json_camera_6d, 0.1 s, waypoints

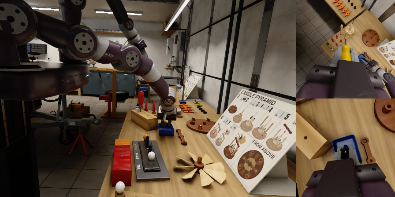R 96 139 956, 2 67 74, 99 6 -8, 23. L -19 -233 1063, 43 70 57, 65 19 -73, 27. Base. Camera 386, 5 -97 -22
{"right": {"position": [0.096, 0.139, 0.956], "rotation": [0.104, -0.742, 0.662, 0.994, 0.063, -0.085], "gripper": 0.023}, "left": {"position": [-0.019, -0.233, 1.063], "rotation": [0.622, -0.690, 0.371, 0.651, 0.193, -0.734], "gripper": 0.027}, "base": [0.000, 0.000, 0.000]}

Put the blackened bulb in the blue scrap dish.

{"right": {"position": [0.095, 0.149, 0.959], "rotation": [0.105, -0.743, 0.661, 0.994, 0.062, -0.088], "gripper": 0.018}, "left": {"position": [-0.018, -0.233, 1.062], "rotation": [0.622, -0.688, 0.373, 0.653, 0.193, -0.732], "gripper": 0.000}, "base": [0.000, 0.001, 0.000]}
